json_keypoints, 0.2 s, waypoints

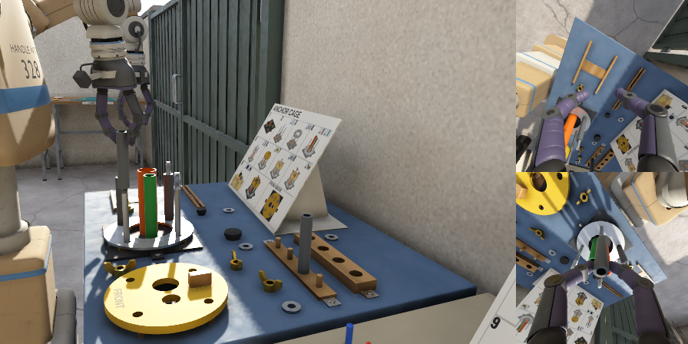R 244 -48 233, 11 13 -99, -70 71 1, 15, tips 0 -17 146, 0 14 146. L 307 301 221, 0 0 -100, 86 50 0, 38, tips 0 28 146, 0 -27 146. Base. Camera 182 -869 367, 38 89 -24, 92 -38 3
{"right": {"points": [230.3, -63.5, 351.7, 256.1, -60.7, 233.2, 231.6, -36.0, 233.6], "thumb": [0.0, -17.2, 145.6], "index": [0.0, 14.3, 146.4]}, "left": {"points": [307.1, 300.9, 341.0, 332.0, 315.6, 221.0, 282.0, 286.5, 221.0], "thumb": [0.0, 27.6, 145.7], "index": [0.0, -26.8, 146.2]}, "base": [0.0, 0.0, 0.000]}

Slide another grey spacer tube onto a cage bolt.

{"right": {"points": [229.8, -64.2, 316.5, 250.8, -56.1, 198.2, 236.3, -41.5, 198.4], "thumb": [0.0, -7.4, 142.2], "index": [0.0, 0.8, 140.9]}, "left": {"points": [307.4, 300.8, 340.8, 332.4, 315.6, 220.9, 282.2, 286.4, 220.8], "thumb": [0.0, 27.7, 145.7], "index": [0.0, -26.9, 146.2]}, "base": [0.2, 0.0, 0.000]}
